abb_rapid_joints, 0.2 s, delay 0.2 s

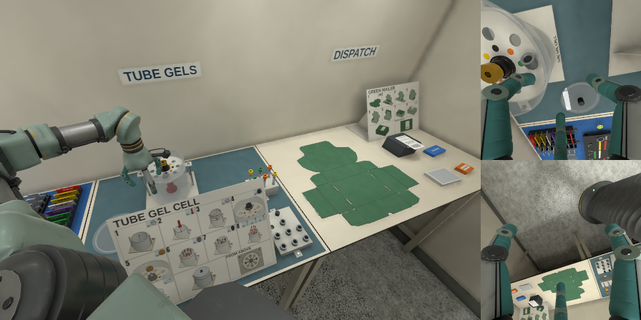R joints 5 115 19 106 -106 132 65, 308 -460 1345, 0 0 -100, 0 100 0, 142, tips 0 -82 147, 71 41 147, -71 41 147. L joints 108 93 -118 98 -122 96 -132, 330 589 1033, 0 1 -100, -31 -95 -1, 90, tips 0 53 147, 46 -26 146, -46 -27 147. Torso joints 505. Base. Head 33 40. Camera 95 47 1549, 64 41 -65, 54 -84 0
T_ROB_R: MoveAbsJ [5.4,115.2,19.4,106.0,-106.4,132.3,65.0], vmax, fine, tool0;
T_ROB_R: g_MoveTo 142.1;
T_ROB_R: Set_thumb [0.0,-81.8,146.7];
T_ROB_R: Set_index [70.7,40.8,146.7];
T_ROB_R: Set_middle [-70.7,40.8,146.7];
T_ROB_L: MoveAbsJ [108.5,92.9,-118.4,97.9,-121.8,96.1,-131.9], vmax, fine, tool0;
T_ROB_L: g_MoveTo 90.1;
T_ROB_L: Set_thumb [0.0,52.9,146.8];
T_ROB_L: Set_index [46.3,-26.3,146.5];
T_ROB_L: Set_middle [-45.6,-26.9,146.6];
Set_torso [504.9];
Set_base [0.0,0.0,0.0];
Set_head [32.8,40.1];

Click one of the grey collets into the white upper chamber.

T_ROB_L: MoveAbsJ [106.9,92.1,-119.7,97.5,-120.1,92.1,-129.9], vmax, fine, tool0;
T_ROB_L: g_MoveTo 90.6;
T_ROB_L: Set_thumb [0.0,53.0,146.8];
T_ROB_L: Set_index [46.5,-26.1,146.5];
T_ROB_L: Set_middle [-45.7,-27.1,147.3];
Set_base [-0.1,0.1,0.0];
